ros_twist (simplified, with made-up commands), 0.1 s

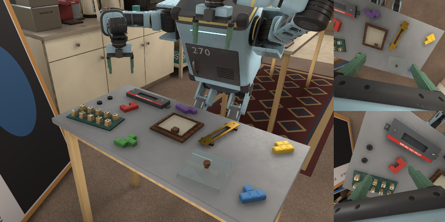R 365 -339 179, -1 -1 -100, -59 81 0, 90. L 400 117 386, 0 -1 -100, 0 100 -1, 110. Base. Camera 1265 483 629, -74 -47 -49, -54 84 0

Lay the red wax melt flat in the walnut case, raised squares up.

right_twist: {linear: {x: 0.049, y: 0.111, z: -0.215}, angular: {x: 0.02, y: 0.00, z: 1.17}}
right_gripper: {position: 0.090}
left_twist: {linear: {x: -0.021, y: 0.086, z: 0.029}, angular: {x: 0.00, y: 0.00, z: 0.00}}
left_gripper: {position: 0.110}
cmd_vel: {linear: {x: 0.000, y: 0.000}, angular: {z: 0.00}}
